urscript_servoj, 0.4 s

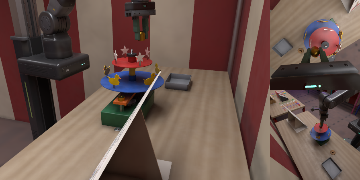R joints 5 37 73 -1 66 -160, 606 -121 296, 6 -2 -100, -42 -91 0, 29. Torso joints 497. Base. Camera 959 -911 426, -40 83 -38, 90 43 -1
servoj([0.0935, 0.6484, 1.2789, -0.0192, 1.1543, -2.7927])
rq_move(189)
set_torso([0.497])
set_base([0.000, 0.000, 0.0000])

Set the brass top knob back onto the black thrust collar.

servoj([0.1801, 0.6765, 1.2901, -0.0011, 1.1703, -2.9579])
rq_move(255)
